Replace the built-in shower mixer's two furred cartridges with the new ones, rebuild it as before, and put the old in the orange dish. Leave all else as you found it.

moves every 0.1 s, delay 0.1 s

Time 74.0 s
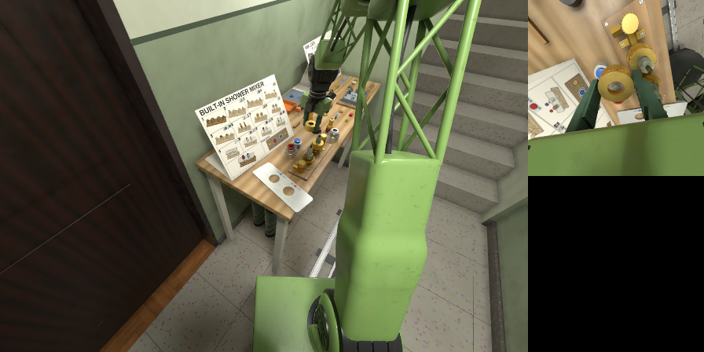C549 R555635440500600499556500417050e553493361

R503542531501538500500
R502539520501536500500
R501530509501530500500
R500521504501522500500
R501510501500512500500
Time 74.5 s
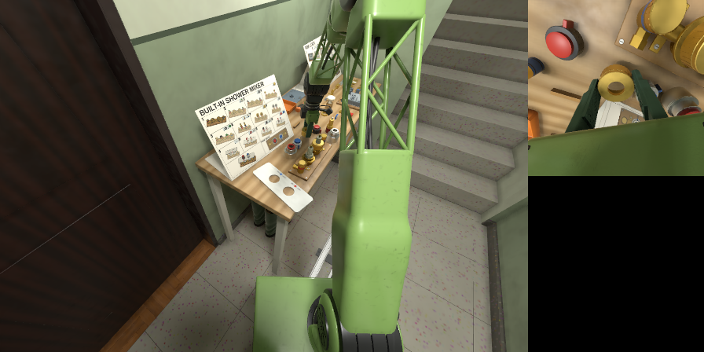C549 R556655452500600500497500400050e554505376

hold
R500500499500500500500
hold
hold
R500508500
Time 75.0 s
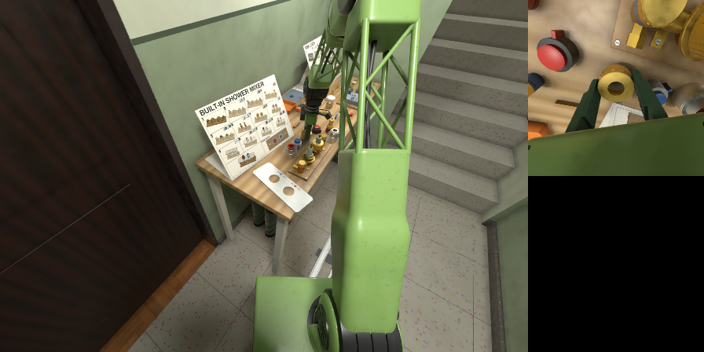C549 R556656452500600500490500400050e554505377

R500514500
R500512500
hold
hold
hold
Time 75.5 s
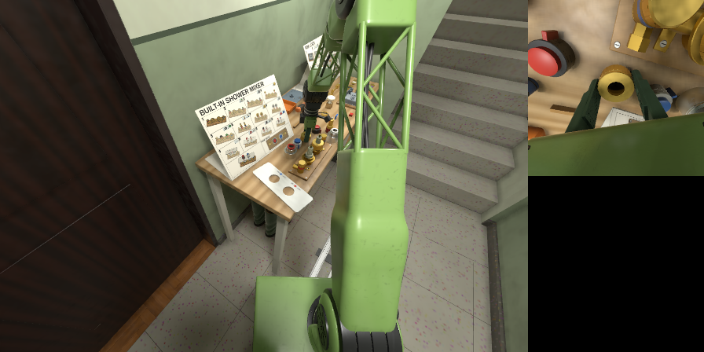C548 R556660452500600500491500400050e554508379

R500500500500500500514
hold
hold
hold
R500498500
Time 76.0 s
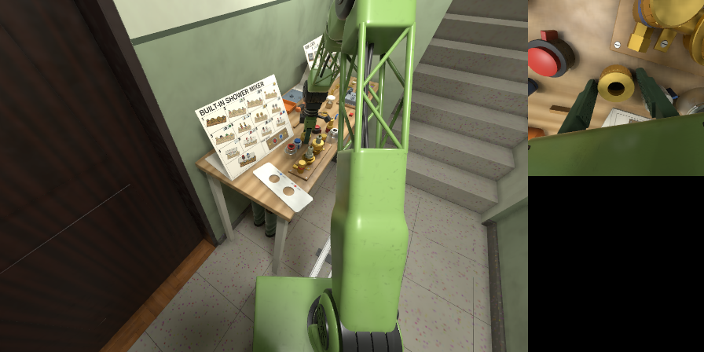C549 R556660452500600500491500400064e554508379

R500485500
R500469498500501500500
R499458484500505500500
R497457468500510500500
R495459454500516500500
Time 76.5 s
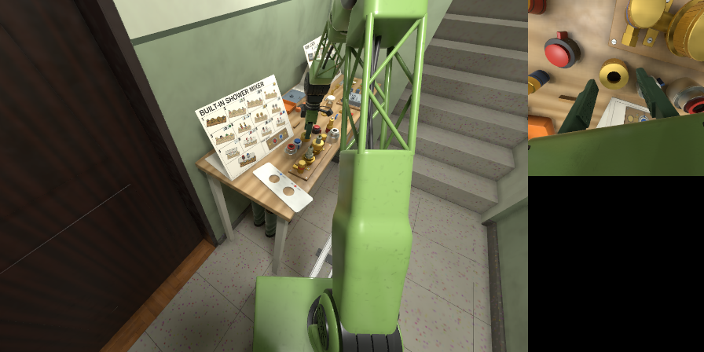C549 R556647448500600500486500401064e554497366

R495464446500521500500
R494469442499523500500
R494474440499522500500
R494486442499518500500
R495500448499514500500
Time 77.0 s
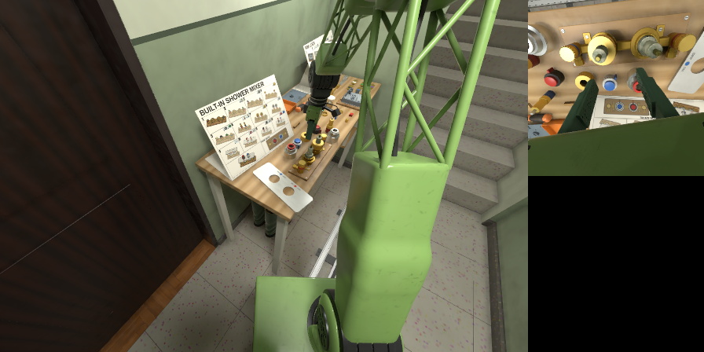C549 R553630419500600501450501413064e552479339

R497521468499508500500
R499537488
R500537500
R500525500
R500511500
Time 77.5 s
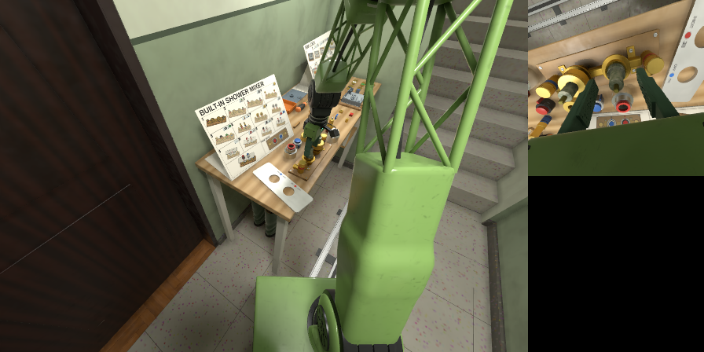C549 R552643408500600500442500418064e551483345

hold
R500500500
hold
R500501500500500500460
R500500500500500500460
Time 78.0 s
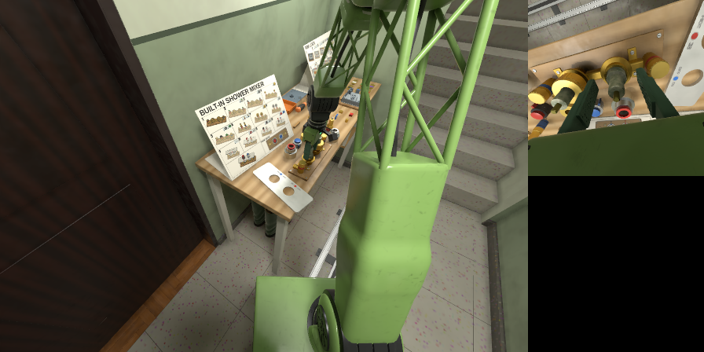C549 R552645408500600500442500418064e551483346

R500500500500500500460
R500500500500500500460
R500500500500500500460
R500500500500500500472
hold
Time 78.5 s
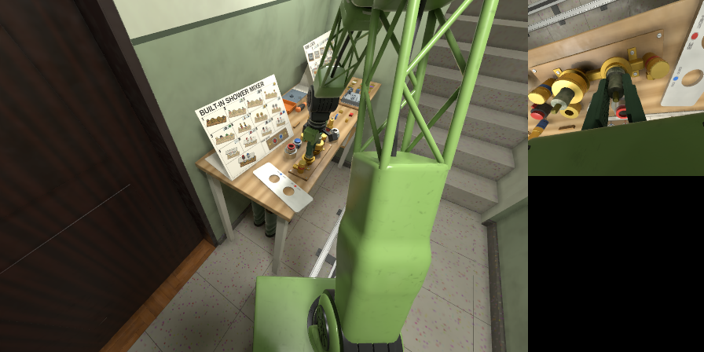C549 R552645408500600500442500418022e551483346

hold
R500498500
R500491500
R500481500
R500470500
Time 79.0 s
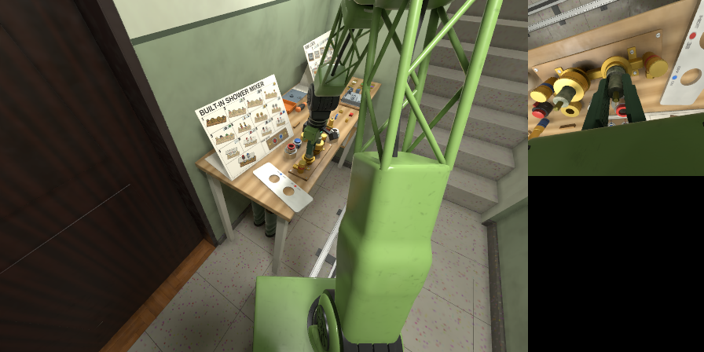C549 R552641408500600500442500418021e551482343

R500462502
R501460516
R502462533
R501469547
R500475554
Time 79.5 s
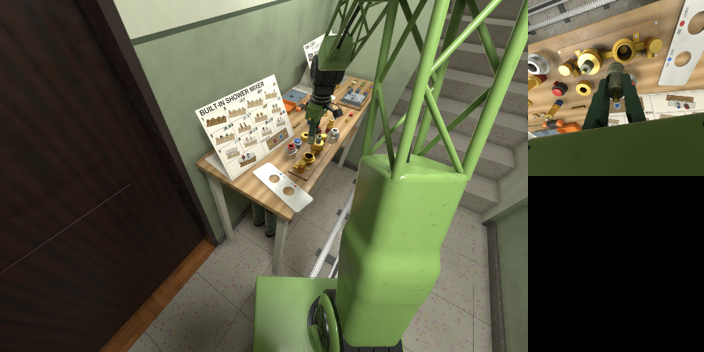C549 R552621420500600499442500418021e552478337

R498480558
R497484560
R494486560
R493488561
R491490560
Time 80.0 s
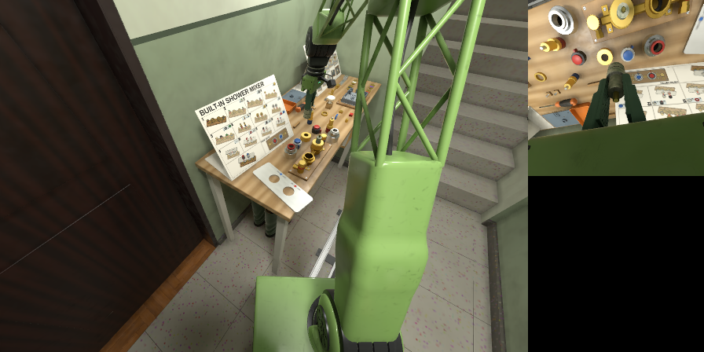C549 R550613448500600499442499418021e551485350

R490493560
R487496561
R486498561
R484500560
R482503559
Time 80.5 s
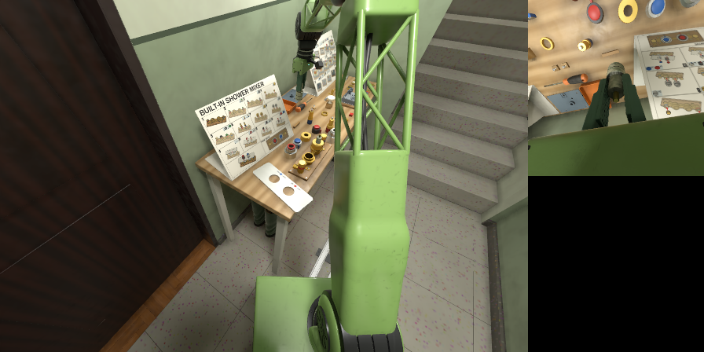C549 R544610484500600499442499418021e547505376

R481507558
R480511557
R478516554
R477522551
R479530547
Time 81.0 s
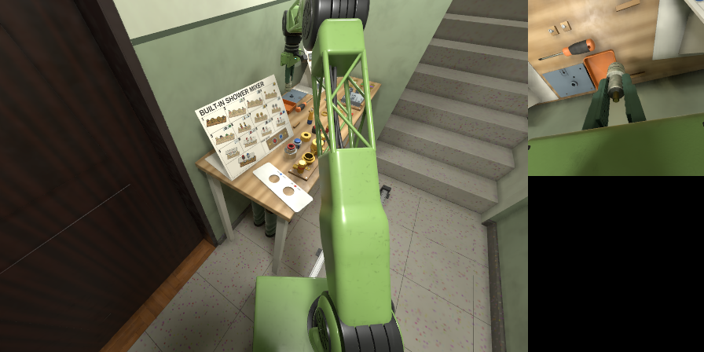C549 R533617513500600499442499418021e541532400

R480537542
R484541531
R489541519
R495532509
R497523503
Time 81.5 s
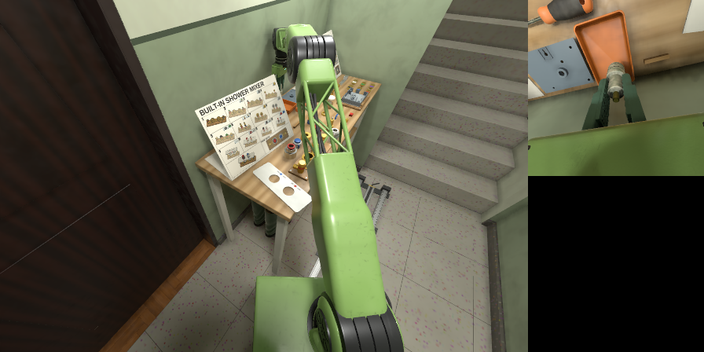C549 R526637527500600499442500418021e537556414

R499511501
hold
hold
hold
hold
R504504503
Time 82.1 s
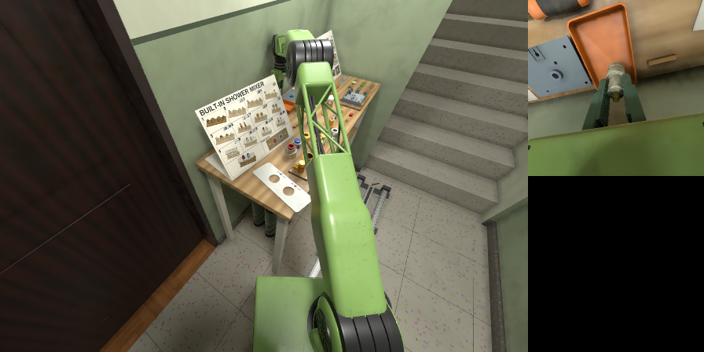C549 R525640528500600500442500418021e536557415

R507509507
R506516506
R502518502
R500516500
R499514500
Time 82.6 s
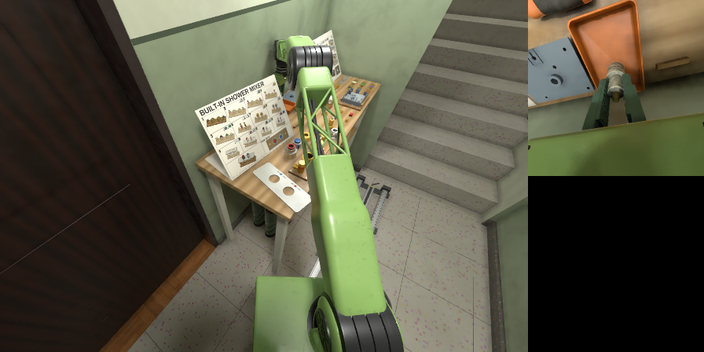C549 R528647530500600500442500418021e537562417

R499508500
hold
hold
hold
R500501500500500500519
hold
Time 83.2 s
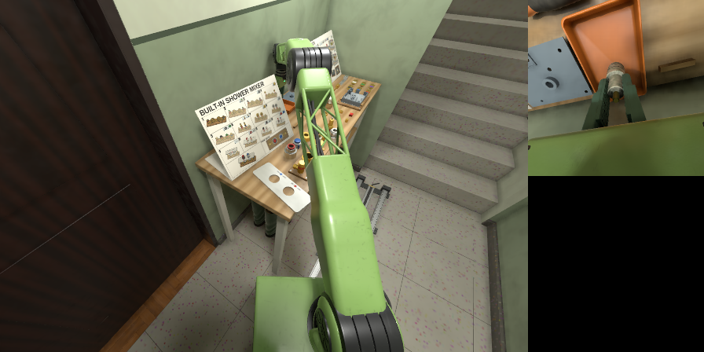C549 R527649530500600500442500418021e537563417

hold
hold
hold
hold
R500498500
R500491500
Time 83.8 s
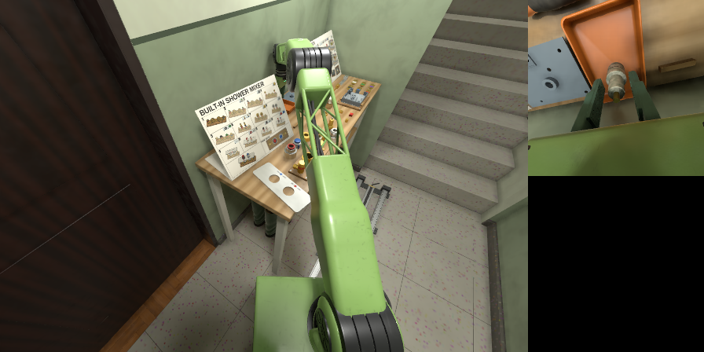C549 R527650530500600500442500418040e537563417

R500481500
R500471499
R502465498
R513463488
R525466475
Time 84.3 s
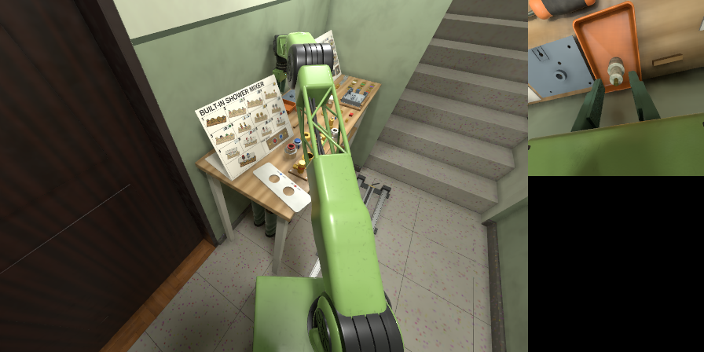C549 R528637529500600500442500418040e539555414

R535473464
R540483459
R543490457500500500500
R543492456
R543496455
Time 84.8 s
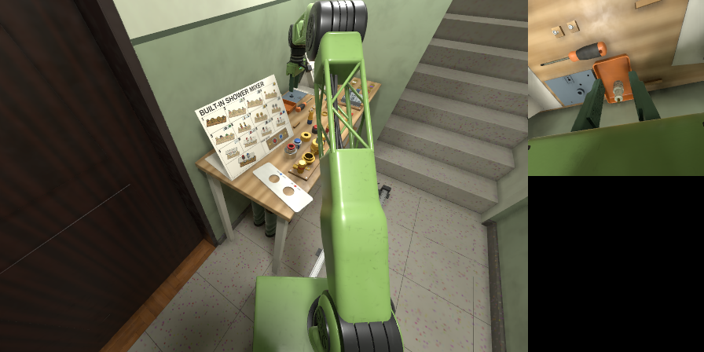C549 R548626509500600501442500418040e551527396

R544499455
R544501456
R543503456
R543506456
R542508457
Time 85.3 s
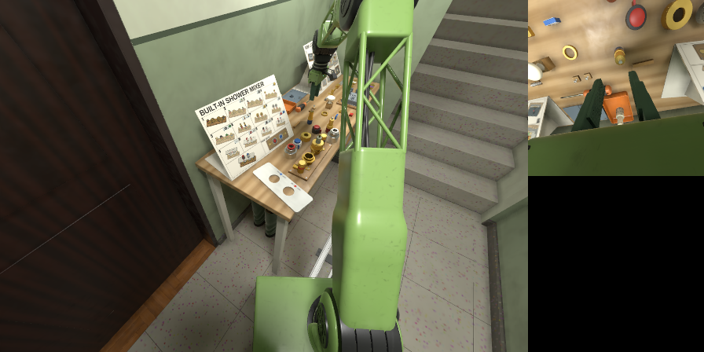C549 R571627485500600501442501418040e563510381

R539513461
R533517466
R523519476
R514519486
R506513494
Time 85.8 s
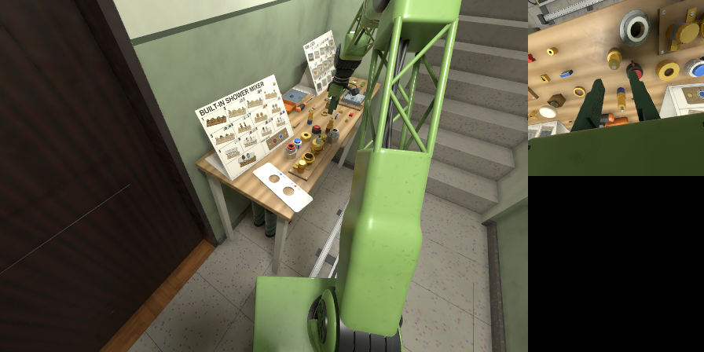C548 R587635468500600501442500418040e572505374

hold
hold
hold
R500509501
R500518502
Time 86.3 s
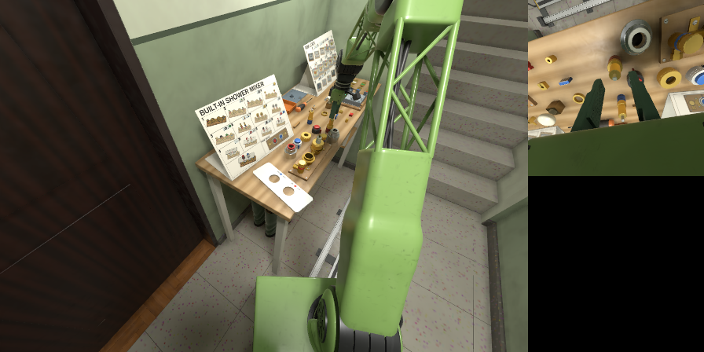C549 R589637467500600500442500418040e572506375

R500525502
R500525501
R500521501
R500516501
R500508500
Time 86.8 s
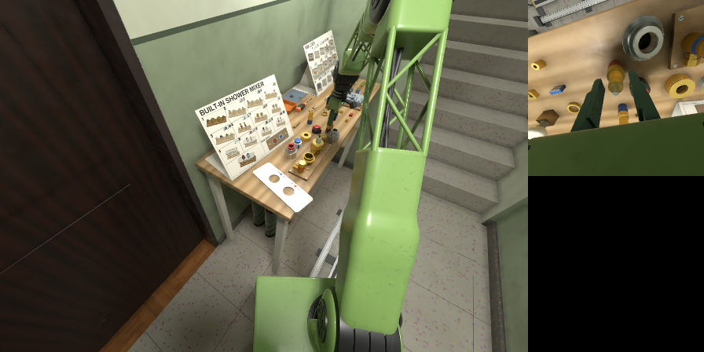C549 R589649467500600500442500418040e573511381

hold
hold
hold
R500500500500500500460
hold
hold
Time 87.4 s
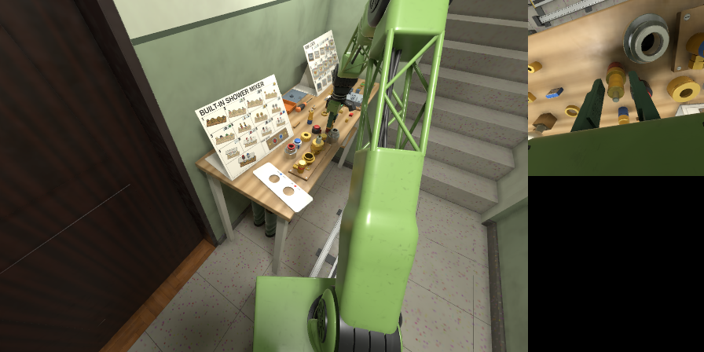C549 R589650467500600500442500418037e573511381

hold
hold
hold
R500497500
R500493500
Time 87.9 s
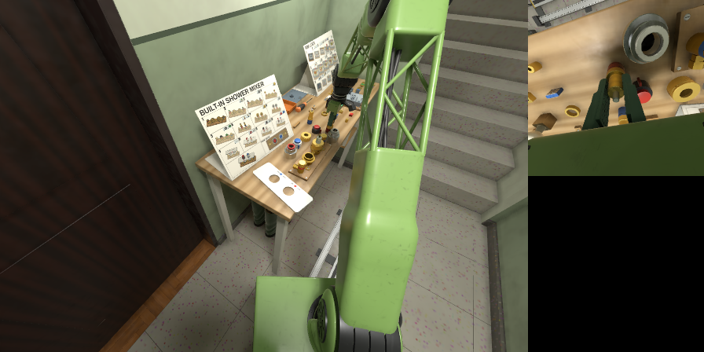C549 R589650467500600500442500418021e573511381

R497484498
R493473496
R484464490
R474460482
R467461474
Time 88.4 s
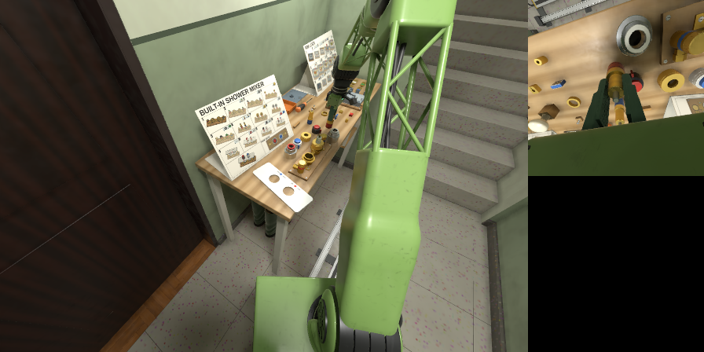C549 R584638464500600500442500418021e568502372

R465465468
R464470463
R465474459
R467479455
R470484451
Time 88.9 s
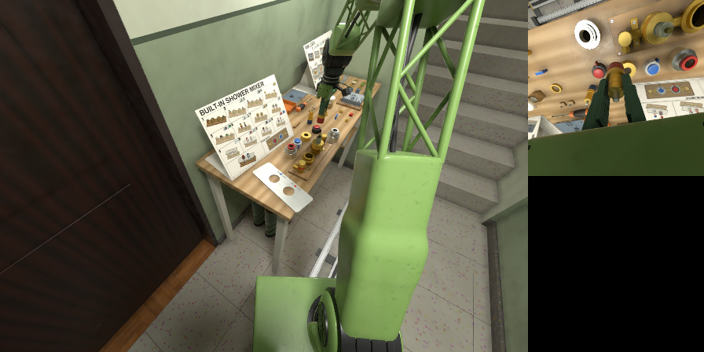C549 R565621446500600501442501418021e557486352

R473489447
R477494445
R482505445
R488516447
R493526458
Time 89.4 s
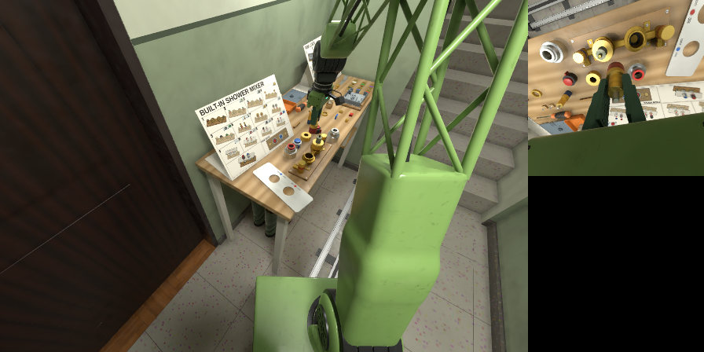C548 R553620418500600501442501418021e552476333

R497531474
R500530489
R500521496
R500511498
hold
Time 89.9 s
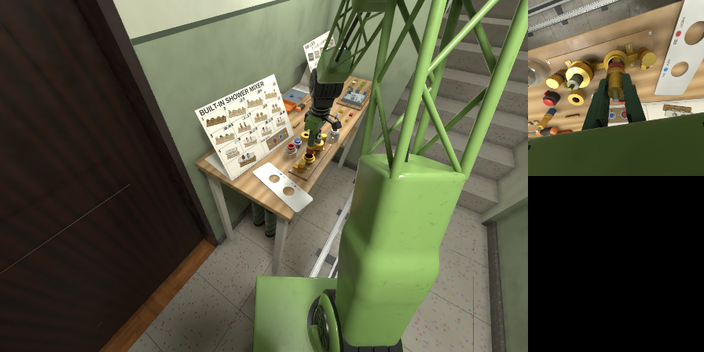C549 R551633408500600500442500418021e551478337

hold
hold
hold
R500501501
R500502501
R500503500
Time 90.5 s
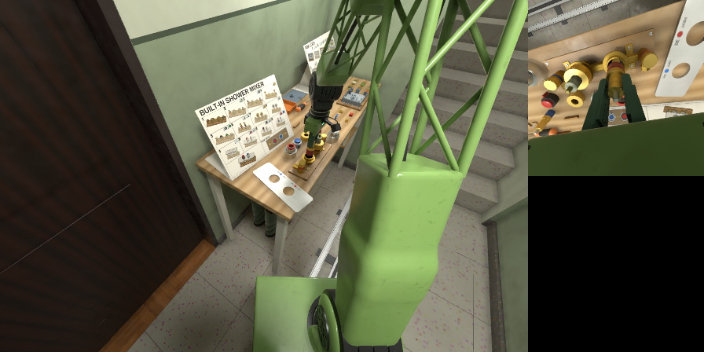C549 R551634408500600500442500418021e551479338

R500503500
R500504500
R500505500
R500505499
R500504500
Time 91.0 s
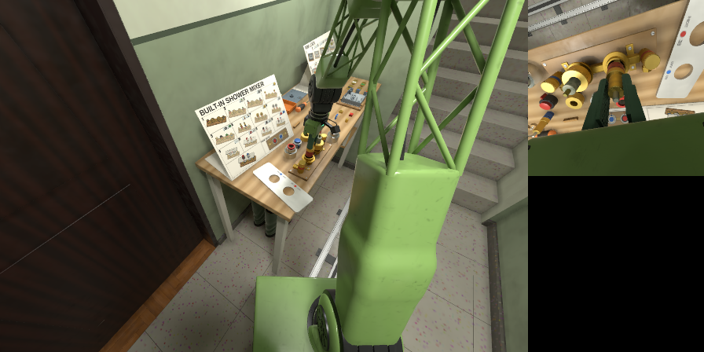C549 R551637408500600500442500418021e551480340

R500504500
R500505500
R500505500
R500505500
R500505500
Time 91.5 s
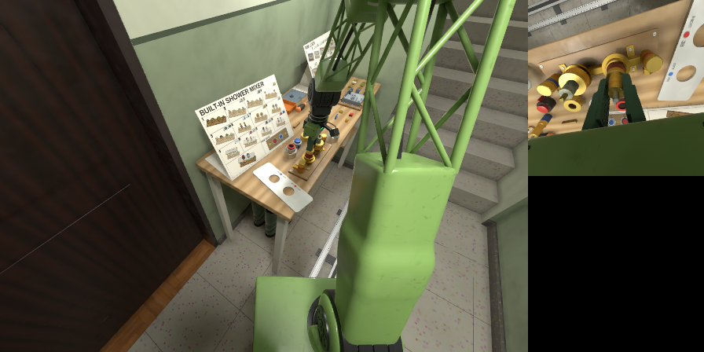C549 R551639408500600500442500418021e551481342

R500505500
R500504500
R500504500
R500504500
R500505500
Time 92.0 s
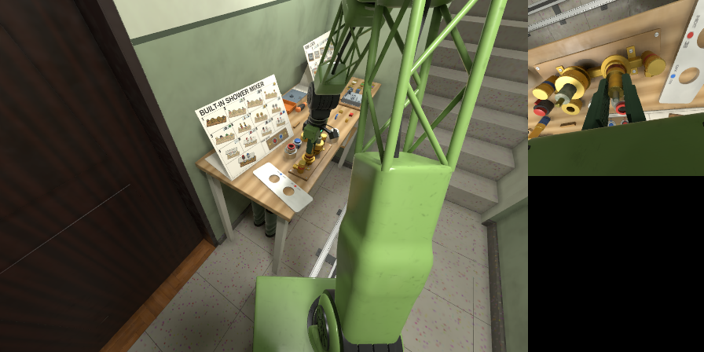C549 R551642408500600500442500418021e551482345

R500505500
R500505500
R500503500
hold
hold
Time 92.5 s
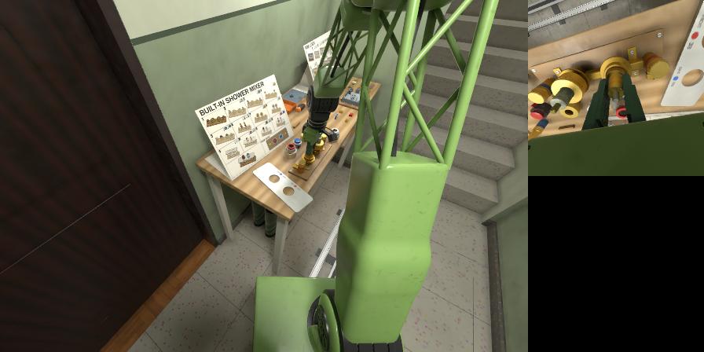C549 R551645408500600500442500418021e551483346

R500500500500500500540
R500500500500500500540
R500500500500500500540
R500500500500500500533
hold
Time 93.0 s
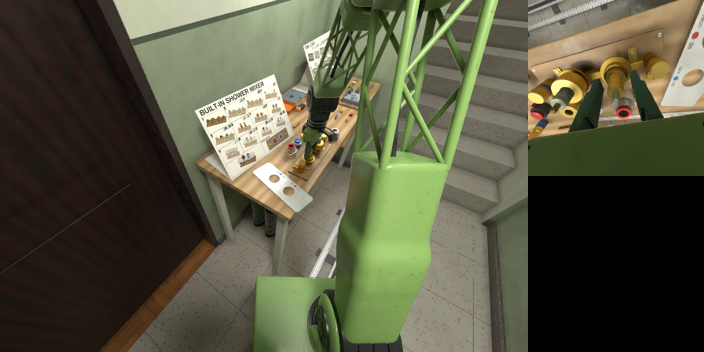C549 R551645408500600500442500418058e551483346

hold
R500499500
R500491500
R500480500
R500468499
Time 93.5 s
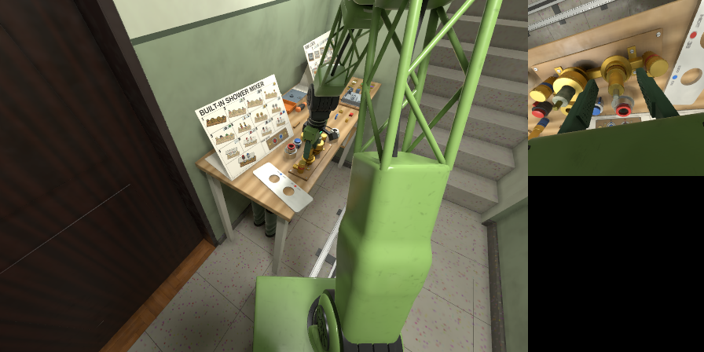C549 R551641408500600500442500418064e551481343

R501464503500499500500
R502473520500496500500
R504488540500493500500
R505506552499488500500
R505516555500484500500
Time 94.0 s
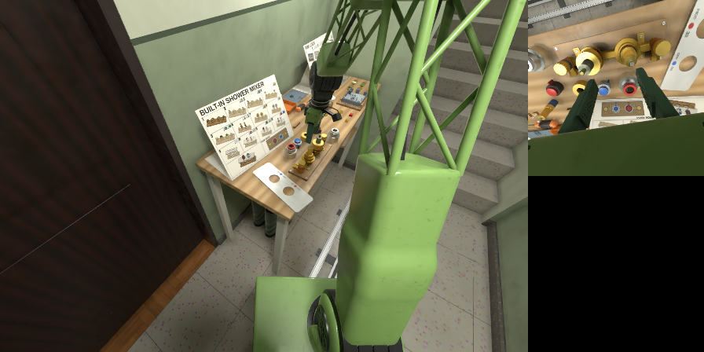C549 R553630422500600500451500413064e552482344

R505524556500483500500
R505528554500482500500
R504530548501482500500
R503530540501483500500
R503526528501486500500
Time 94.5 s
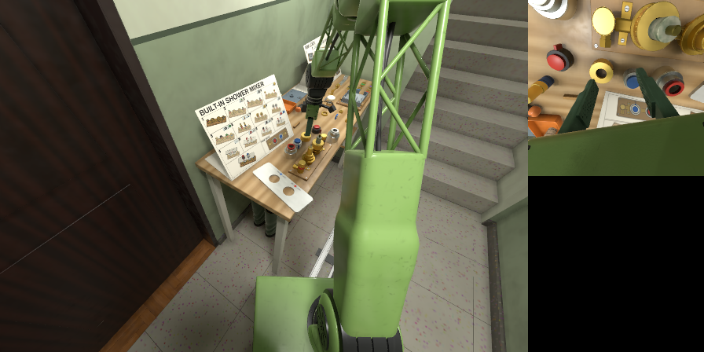C549 R555644448500600499481499402064e554498368

R502522517501490500500
R501512507501495500500
R500504502
hold
R500500500
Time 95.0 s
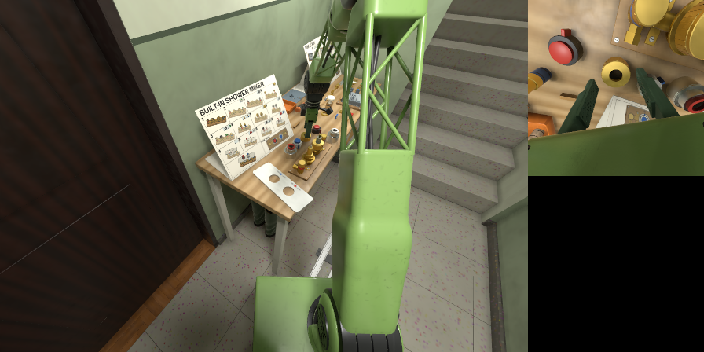C549 R556650452500600500491500400064e554503374

R500502500
R500511500
R500520500
R500523500
R500519500
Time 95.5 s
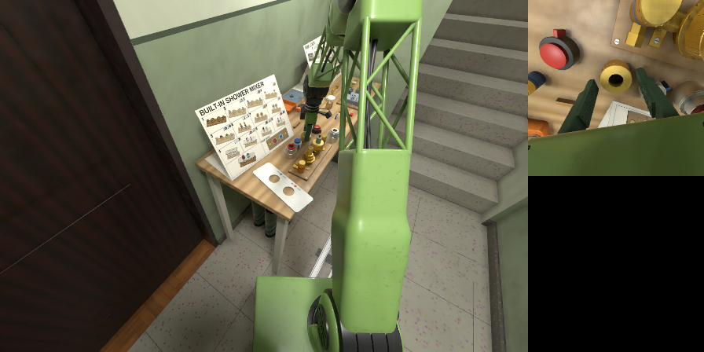C549 R556657452500600500491500400064e554506377

R500511500
hold
hold
hold
R500500500500500500460
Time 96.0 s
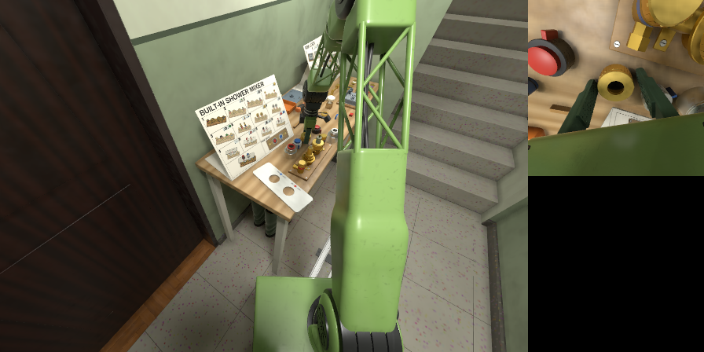C549 R556660452500600500490500400064e554507379

R500500500500500500460
R500500500500500500460
R500500500500500500460
R500499500500500500490
R500495500500500500490
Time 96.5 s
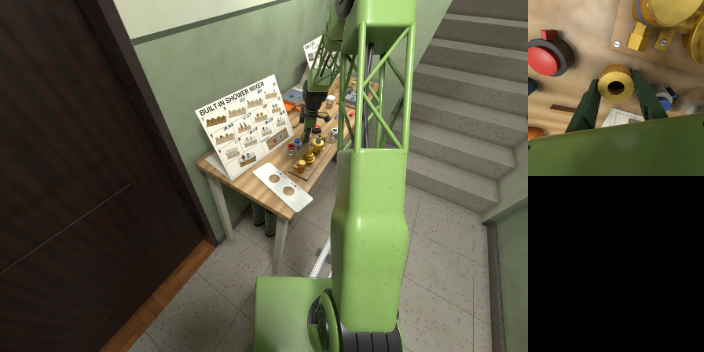C549 R556660452500600500491500400050e554507379

R499488499500498500490
R496475496500492500500
R492462491500484500500
R484454479500474500500
R478453467500466500500
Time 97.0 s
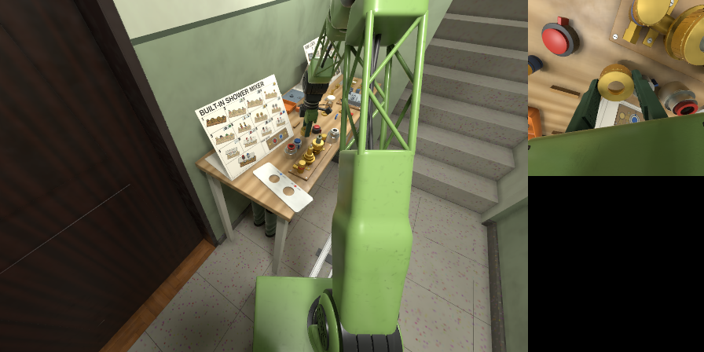C549 R552645448500600500514500401050e552498368

R478458456500463500500
R484465447500463500500
R495474441499462500500
R505483439499462500500
R515497445499463500500
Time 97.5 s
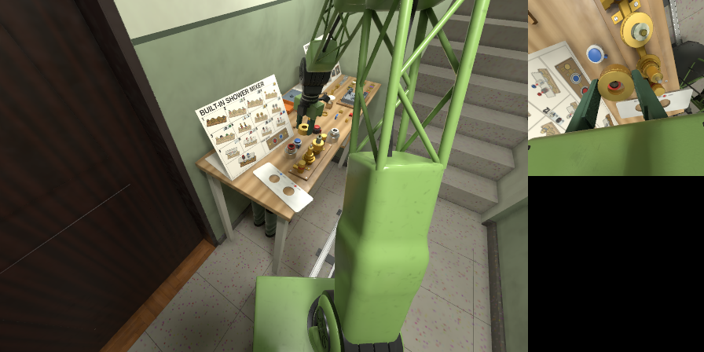C549 R546629420500600501574500433050e549480341

R519510455499464500500
R513521474499470500500
R505525491499478500500
R501517500499488500500
hold
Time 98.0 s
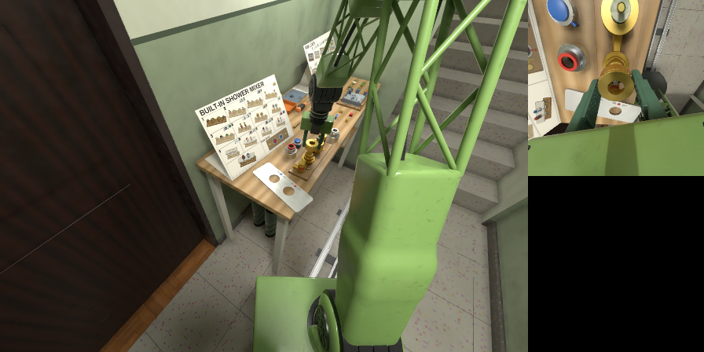C549 R552637408500600499597500474050e552480340

R500499499
hold
hold
hold
R500500500
R500501500
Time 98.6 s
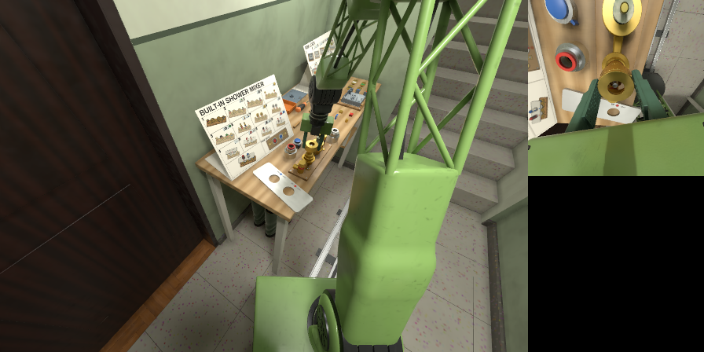C549 R552637408500600500597500474050e552480340

R500503500
R500505500
R500505500
R500505500
R500505500
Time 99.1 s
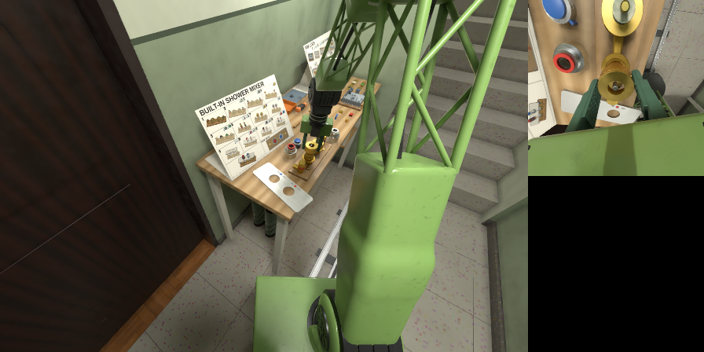C549 R552639408500600500597500474050e552481342

R500506500
R500505500
R500505500
R500505500
R500505500
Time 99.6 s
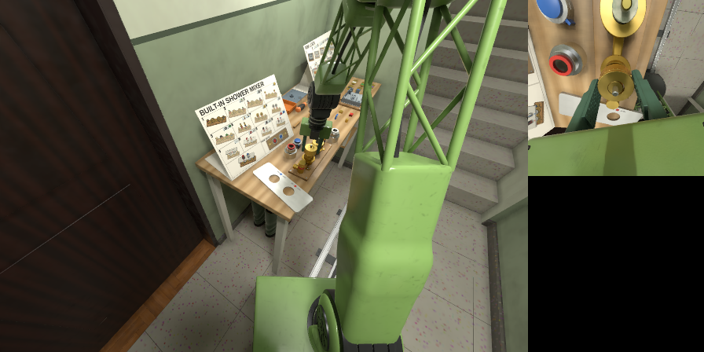C549 R552642408500600500597500474050e551482345

R500505500
R500505500
R500505500
R500505500
R500505500
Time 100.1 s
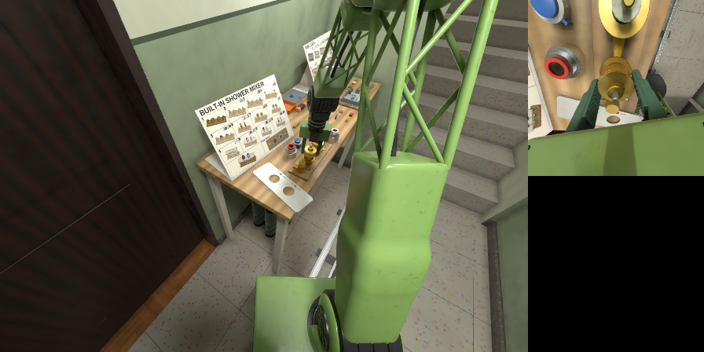C549 R552645408500600500597500474050e551484347

R500505500
R500504500
hold
hold
hold
